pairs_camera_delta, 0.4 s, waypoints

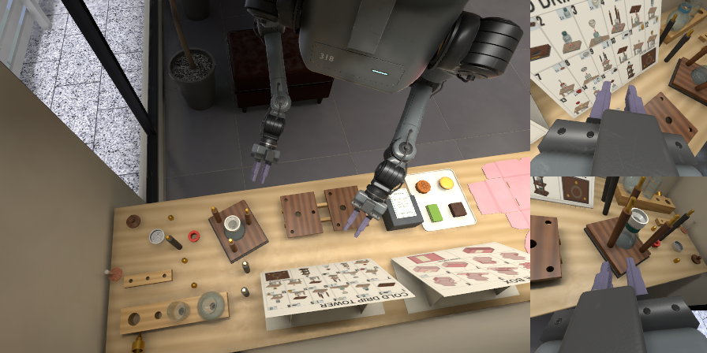R -28 9 1118, -30 95 11, -87 -22 -45, 26. L 277 170 957, -46 85 25, -80 -52 30, 26. Base. Camera 1164, 0 -43 -90

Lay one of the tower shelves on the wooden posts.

R: position x=+47 y=-4 z=+42 rotation rx=-8.9 ry=-23.3 rz=-4.9 | L: position x=+0 y=+0 z=+0 | base forward=+0 left=+0 turn_left=+0.0
